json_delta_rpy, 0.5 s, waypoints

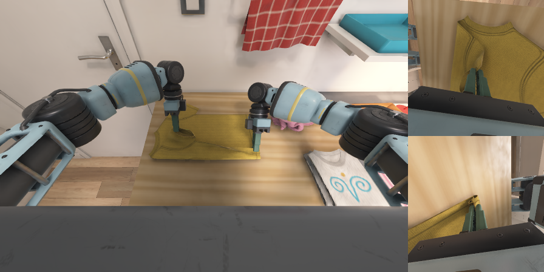R 461 -203 36, -66 1 -75, -75 0 66, 3. L 536 112 68, -42 0 -91, 91 1 -42, 5. Base. Head 0 55. Camera 171 0 534, 57 0 -82, 0 -100 0

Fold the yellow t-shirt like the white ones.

{"right": {"position": {"x": 3.4, "y": -0.1, "z": -11.0}, "rotation": {"roll": -0.1, "pitch": 0.0, "yaw": 0.0}, "grip": 0.00}, "left": {"position": {"x": 14.2, "y": 0.2, "z": -40.2}, "rotation": {"roll": 0.0, "pitch": -0.1, "yaw": 0.0}, "grip": 0.06}, "base": {"forward": -0.1, "left": -0.1, "turn_left": 0.0}}
